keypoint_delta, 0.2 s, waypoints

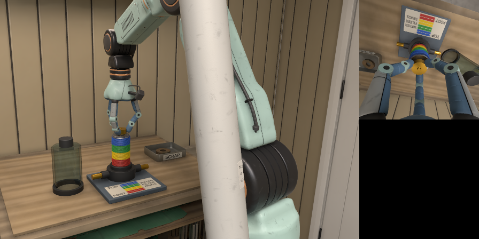R -167 277 968, 0 100 1, -96 0 -28, 27, tips 0 -21 147, 19 10 146, -18 12 147. Base. Camera 1275, 1 24 97, 100 -4 0

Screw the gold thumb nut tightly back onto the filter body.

R501499500486500480513500518t500516493i481490490m519487490 B500500500
